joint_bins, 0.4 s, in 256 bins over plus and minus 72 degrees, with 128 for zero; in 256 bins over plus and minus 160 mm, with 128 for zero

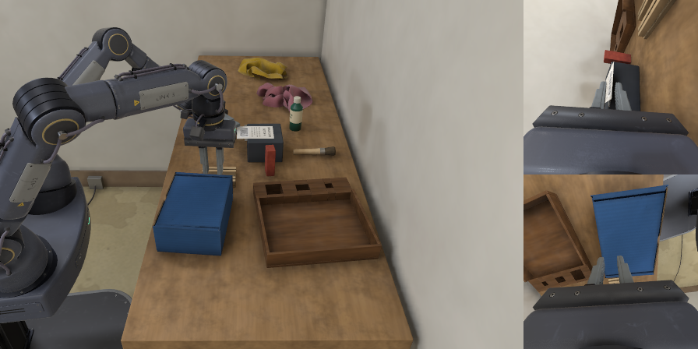R joints -20 37 7 67 -23 85 -45, 527 -76 173, 2 -1 -100, -97 26 -2, 23. L joints 29 46 -3 81 81 71 -42, 622 277 78, 61 -79 -9, -12 1 -99, 16. Torso joints 390. Base. Camera 483 -943 772, 15 80 -58, 99 -17 2

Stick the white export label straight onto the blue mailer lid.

128 128 128 128 128 128 128 53 128 128 128 128 128 128 128 0 128 128 128 128
